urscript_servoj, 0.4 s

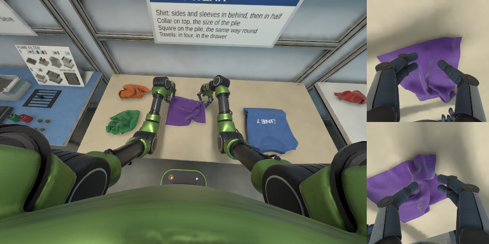R joints -4 26 77 33 -79 125, 662 -125 898, 0 0 -100, -51 -86 0, 38, tips 0 -28 146, 12 27 147, -12 27 147. L joints -7 24 81 13 -66 160, 670 123 898, 0 0 -100, 90 -44 0, 39, tips 0 29 145, 12 -27 146, -12 -28 146. Torso joints 660. Base. Head 3 63. Camera 99 3 1645, 45 2 -89, 5 -100 0
servoj([-0.0631, 0.4616, 1.3354, 0.5722, -1.3853, 2.1820]) # right
rq_move(178) # right
set_thumb([0.000, -0.028, 0.146]) # right
set_index([0.012, 0.027, 0.147]) # right
set_middle([-0.012, 0.027, 0.147]) # right
servoj([-0.1256, 0.4141, 1.4088, 0.2289, -1.1564, 2.7942]) # left
rq_move(176) # left
set_thumb([0.000, 0.029, 0.145]) # left
set_index([0.012, -0.027, 0.146]) # left
set_middle([-0.012, -0.028, 0.146]) # left
set_torso([0.660])
set_base([0.000, 0.000, 0.0000])
set_head([0.0506, 1.0986])

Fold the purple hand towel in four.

servoj([-0.1026, 0.3039, 1.5686, 0.4277, -1.3119, 2.4815]) # right
set_thumb([0.000, -0.028, 0.145]) # right
set_index([0.012, 0.027, 0.146]) # right
set_middle([-0.012, 0.028, 0.146]) # right
servoj([-0.1353, 0.2576, 1.6360, 0.2411, -1.2365, 2.7859]) # left
rq_move(175) # left
set_thumb([0.000, 0.028, 0.145]) # left
set_index([0.012, -0.028, 0.146]) # left
